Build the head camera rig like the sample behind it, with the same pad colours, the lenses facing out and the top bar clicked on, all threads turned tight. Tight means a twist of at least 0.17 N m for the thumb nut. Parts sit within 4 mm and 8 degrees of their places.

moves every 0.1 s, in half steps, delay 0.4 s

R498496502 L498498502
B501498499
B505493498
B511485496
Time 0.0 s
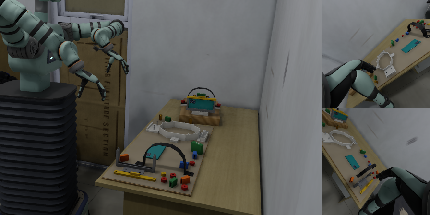C517 R436592569500600500600500493080t513490603i518589604m503590605e355505558 L447588679500600500400500507081t513510603i518411604m503411605e435537755

B516477494
B520470491
L502498490 B525464489
B529459488
R498498498 B531454487
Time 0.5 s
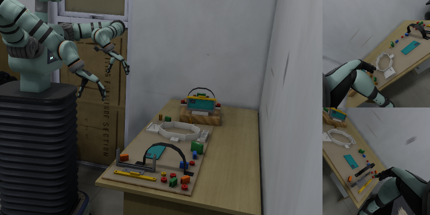C517 R437591566500600500600500492080t513490603i518589604m503590605e356505554 L449588676500600500400500508081t513510603i518411604m503411605e438537751

B534449486
B536446485
B538445484
B539443483
B538443483
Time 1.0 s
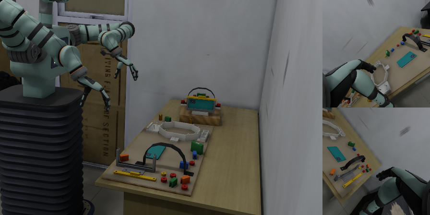C517 R446592537500600500599500488080t513490603i518589604m503590605e363505532 L463589646500600500401500512081t513510603i518411604m503411605e453537725

B537444484
B536447485
B535450486
B532454487
B528459488
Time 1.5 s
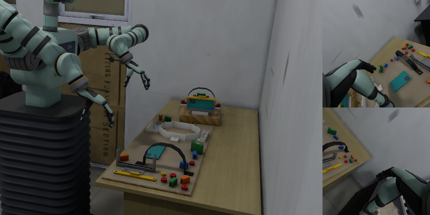C517 R456592497500600500598501481080t513490603i518589604m503590605e372505499 L480589605500600500402500519081t513510603i518411604m503411605e474537686

B524464489
B520470491
B515478494
B510485496
B505492498
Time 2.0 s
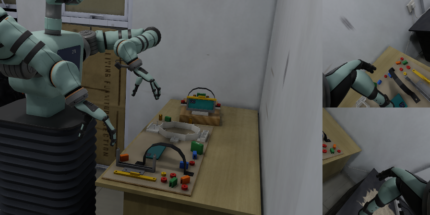C517 R461592467500600501597501477080t513490603i518589604m503590605e379504470 L490589574500600500403500523081t513510603i518411604m503411605e490537651

hold
hold
hold
hold
hold
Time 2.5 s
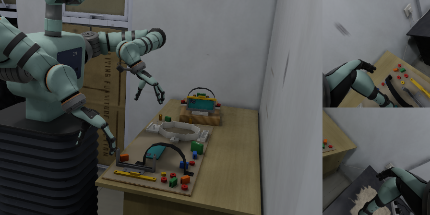C517 R463592453500600501597500475080t513490603i518589604m503590605e380504458 L494589559500600500403500525081t513510603i518411604m503411605e496537637

hold
hold
hold
L501496508m500501500
L515498520t500494501i500506501m500506500
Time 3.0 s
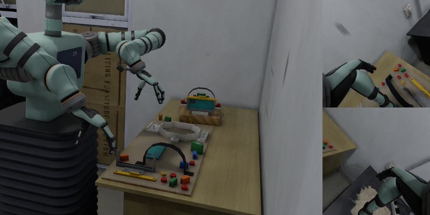C517 R463592454500600500597500475080t513490603i518589604m503590605e381505457 L494588560500600500403500525081t513510603i518411604m503411605e496537636

L531498534t500489501i500511501m500512500
L548498549t500489501i500512501m500512500
L560498562t500488500i500511500m500512500
L567498571t500489500i500511500m500512500
L572498576t500494500i500503500m500502500
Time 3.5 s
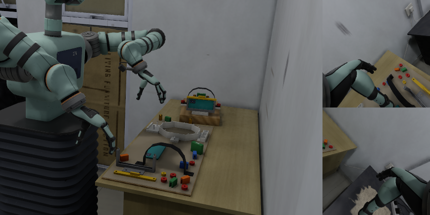C517 R463592454500600500597500475080t513490603i518589604m503590605e381505458 L497588562500600500403500525080t513507604i518415605m503414605e496538639

L576498578t501476497i500514499m500508499
L576498576t500497500i500503500m500503500
L574498576t501484497i500512498m500508499
L576496576t499508500i500496500m500500501
L576496576m500499500
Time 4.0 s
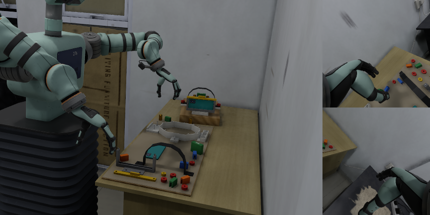C517 R463592454500600500597500475080t513490603i518589604m503590605e381505458 L515589580499600500403499525050t513492605i518430606m503429605e491542659

L574498576
L574504574
L569516571t500502501
L552548553
L534580535
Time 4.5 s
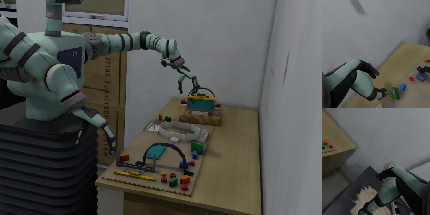C517 R463592454500600500597500475080t513490603i518589604m503590605e381505458 L536589600499600500403499525040t512486604i518434605m503433605e483544674

L521596521
L514602514
L512604514
L512602514
L512602514500502498500
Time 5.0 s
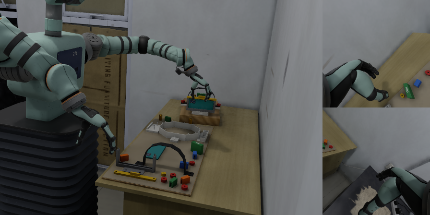C517 R463592454500600500597500475080t513490603i518589604m503590605e381505458 L551602615499600500403499525044t512489605i518432605m503433605e480550677

L512600514
L510594513
L510586511
L509572509
L507558507
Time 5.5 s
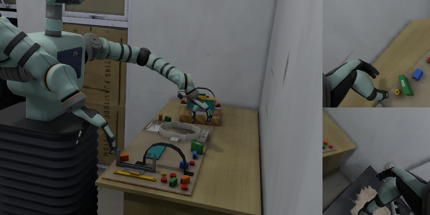C517 R463592454500600500597500475080t513490603i518589604m503590605e381505458 L556631619500600500403500526044t512489605i518432605m503433605e480565674

L503544506
L501532504
L500514500
L498502500
hold
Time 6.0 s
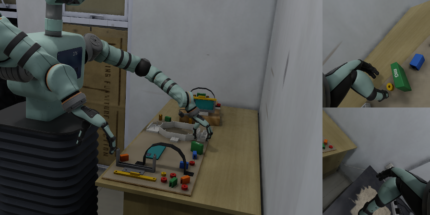C517 R463592454500600500597500475080t513490603i518589604m503590605e381505458 L559652622500600500404500526044t512489605i518432605m503433605e481578668

L498496500
hold
hold
hold
hold
L498494500
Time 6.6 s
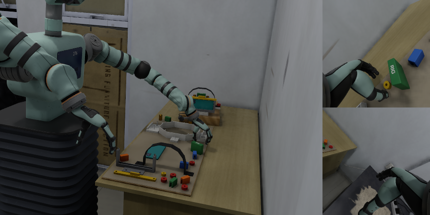C517 R463592454500600500597500475080t513490603i518589604m503590605e381505458 L559655622500600500403500526044t512489605i518432605m503433605e481581666

L496494501
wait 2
L498496500
hold
L498504500t500495500i500505500m500505500
L500520498
L500530498t500495500i500505500
L498528500t500495500i500505500m500505500
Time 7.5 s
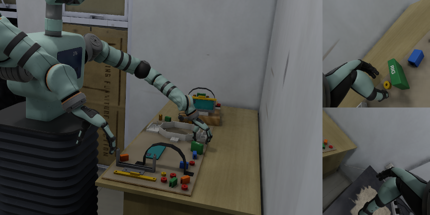C517 R463592454500600500597500475080t513490603i518589604m503590605e381505458 L559655622500600500403500526044t512489605i518432605m503433605e480580666

L496522501t500495500i500505500
L498514500t500495500i500505500m500505500
L498504500t500495500i500505500m500505500
Lt500494499i500505500m500505500
L498498500t500494499i500505500m500505500
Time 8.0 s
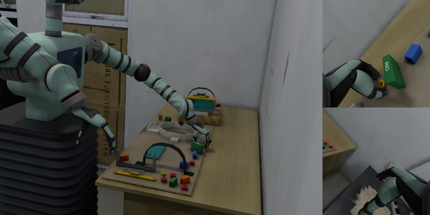C517 R463592454500600500597500475080t513490603i518589604m503590605e381505458 L559661622500600500404500526033t512484605i518438605m504438605e481584663

Lt500495500i500505500m500505500
Lt500496500i500506500m500505500
Lt500502500i500501500m500505500
Lm500505500
Lt501496499i500504499m500500499
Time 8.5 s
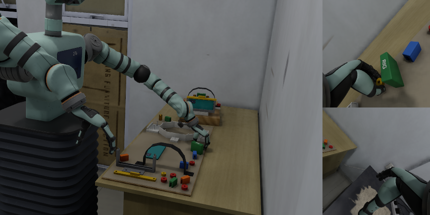C517 R463592454500600500597500475080t513490603i518589604m503590605e381505458 L559663622500600500403500526018t512476604i518446605m504446605e480585662

Lt501490498i500507498m500499499
Lt501487497i500509498m500500499
hold
L496490503500498500500m500503499
L493476505500494500500i499509497
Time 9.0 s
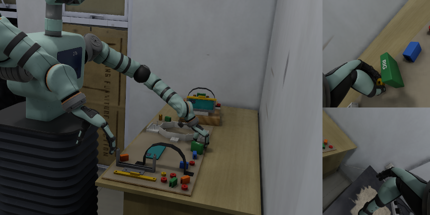C517 R463592454500600500597500475080t513490603i518589604m503590605e381505458 L559663622500600500403500526014t513476604i518448606m503451605e480585662

L480462515500486500500t502489497e491480534
L464456530500474500500i499510497e481476549
L453456539498466500500t502487496i499510496m500503499
L448458544498464500500
L445464549500464500500
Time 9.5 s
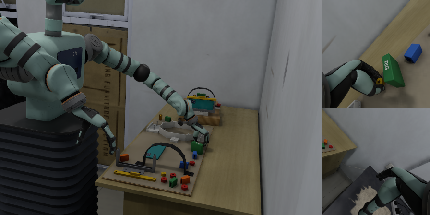C517 R463592454500600500597500475080t513490603i518589604m503590605e381505458 L558661622500600500403500524012t512474604i518448606m503450605e480584664

L443472549500464500500
L439482550500462502500
L437492552500462502500
L437498552500464502500
L437498552500464502500
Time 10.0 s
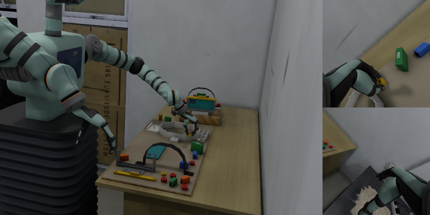C517 R463592454500600500597500475080t513490603i518589604m503590605e381505457 L545649634501600499400501491011t512474604i518448606m503452604e472578679

L437500554500464502500e472482528
L437500554500464500500
L437498552500462502500
L437498552500462502500
L437500552502464502500
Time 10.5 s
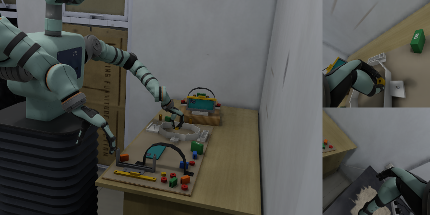C517 R463592454500600500597500475080t513490603i518589604m503590605e381505457 L528648648500600499410500457011t512473604i518448606m503452604e462575689

L437498552502464502500
L443498549500464502500t504488496i499512496m501500500
L450500544500464500500
L460506532500470500500
L476516518500484502500
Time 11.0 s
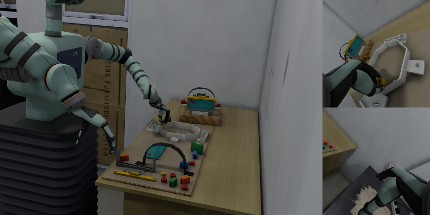C517 R463592454500600500597500475080t513490603i518589604m503590605e381505458 L511648662500600500429500429010t512473604i518448606m503453604e454569696

L489516508500494502500
L496506503
hold
hold
hold
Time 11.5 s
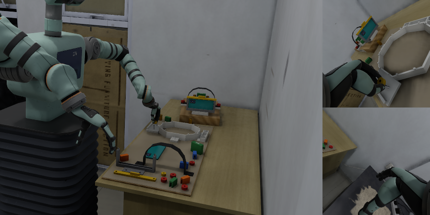C517 R463592454500600500597500475080t513490603i518589604m503590605e381505458 L501651671500600500449500414011t513473604i518448606m504452604e449566699

hold
L496498501501500496500
L492498499501500494500
L492498499501500492500
L492498499501500492500
L494500499t501488497m499500500
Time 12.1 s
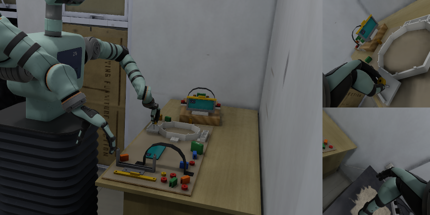C517 R463592454500600500597500475080t513490603i518589604m503590605e381505458 L501651671500600500449500414011t513473604i518448606m504452604e449567699

L496502501
L498504500
L498506500
L498514500
L498520500
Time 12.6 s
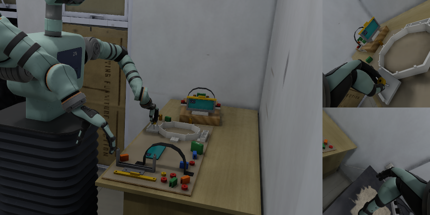C517 R463592454500600500597500475080t513490603i518589604m503590605e381505458 L499652671506600500449503414011t513473604i518448606m504452604e447568700

L498524500e505520491
L498524500e505516493
L498516500
L498506500
L500500500t504488496
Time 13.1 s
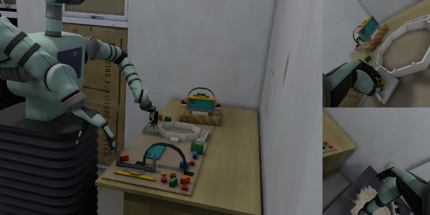C517 R463592454500600500597500475080t513490603i518589604m503590605e381505458 L499656671506600500449503414011t512473604i518448606m503452604e447571699

hold
R498498500
hold
hold
Lt502491497i499509497
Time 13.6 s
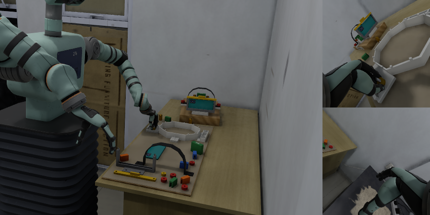C517 R463592454500600500597500475080t513490603i518589604m503590605e381505458 L500660671506600501449503414011t512473604i518448606m503452604e448573698

L498496500t501497499i500503499
L498498500t500501500i500499500m500499500
Lt500501500i500499500m500498500
Lt500502500i500498500m500497500
L498494500t500502500i500498500m500497500
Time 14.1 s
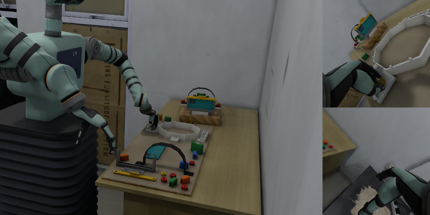C517 R463592454500600500597500475080t513490603i518589604m503590605e381505457 L500660671506600500449503414011t512473604i518448606m503452604e448573698

L498480500t500506500i500494499m500493500
L498464500t501510500i500490499m500488500
L499448492500504500500t501510500i500489500m500487501
L503440479500508500500
L508456448500516500500
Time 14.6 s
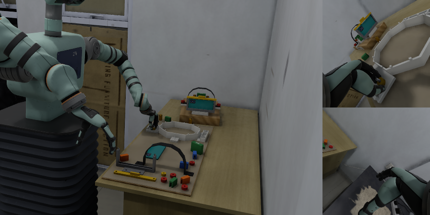C517 R463592454500600500597500475080t513490603i518589604m503590605e381505457 L500660671506600500449503414016t512476604i518446606m503449604e448573698

L512478417502524500500
L516490403502528500500i499500500
L515494401500528502500m500499500e535550464
L515496401500528502500e538548460
L515498401500530500500
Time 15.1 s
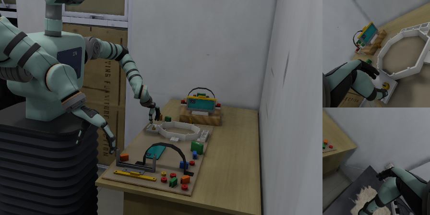C517 R463592454500600500597500475080t513490603i518589604m503590605e381505457 L501648665506600500443503418040t513487604i518434606m503435605e449567699

L513498401500530500500
L513496401500528500500
L514498405500528500500
L514498407498528500500e538524446
L514496415498530500500
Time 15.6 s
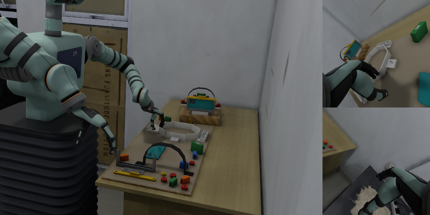C517 R463592454500600500597500475080t513490603i518589604m503590605e381505457 L505647641505600500425504434041t513487604i517434606m503434605e458582689

L511496426500530500500
L509496440500528500500
L505496453500526500500
L502498475500516500500
L501496494498506500500
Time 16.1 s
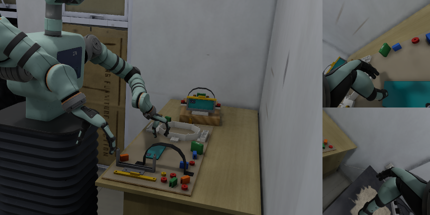C517 R463592454500600500597500475080t513490603i518589604m503590605e381505457 L510647612504600499409504459041t513487604i517434606m503434605e468591674

hold
hold
hold
hold
L498500502
